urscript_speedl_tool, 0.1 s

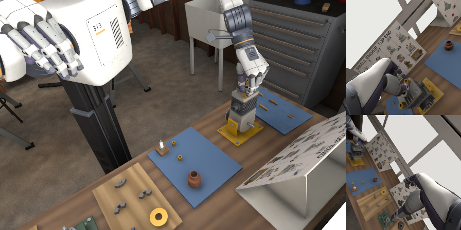R -239 173 363, 0 100 0, 91 0 -41, 96, tips 15 -12 123, 21 106 124, 4 106 125, -13 107 122, -28 104 102. L 192 448 592, 0 100 0, -35 0 93, 7, tips 16 -31 125, 16 -60 125, 6 -45 63, -10 -41 57, -22 -41 51. Base. Camera 668, -7 67 74, 99 10 0

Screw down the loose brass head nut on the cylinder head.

speedl(in_tool([0.000, 0.000, 0.000, 0.00, 0.00, 0.00]), a=5) # right
rq_move(0) # right
set_thumb([0.000, 0.000, 0.000]) # right
set_index([0.000, 0.000, 0.000]) # right
set_middle([0.000, 0.000, 0.000]) # right
set_ring([0.000, 0.000, 0.000]) # right
set_little([0.000, 0.000, 0.000]) # right
speedl(in_tool([-0.003, 0.004, -0.010, 0.03, 0.02, -1.46]), a=5) # left
rq_move(230) # left
set_thumb([0.000, 0.000, 0.000]) # left
set_index([0.004, -0.010, -0.002]) # left
set_middle([0.001, 0.001, 0.020]) # left
set_ring([0.002, 0.004, 0.012]) # left
set_little([0.008, -0.001, 0.009]) # left
set_base([0.000, 0.000, 0.00])
